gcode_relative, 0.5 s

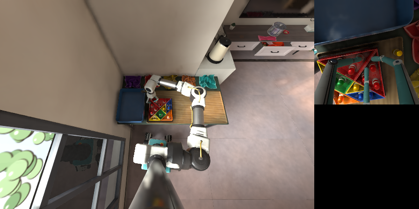R 502 107 812, 0 0 -100, 82 -57 0, 34, tips 0 -23 199, 20 11 200, -20 11 200. Base. Camera 77 3 1830, 36 4 -93, 11 -99 0

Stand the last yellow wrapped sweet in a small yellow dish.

G91 G1 X94.7 Y5.1 Z-17.2 A0.0 B0.2 C0.0 S33.9
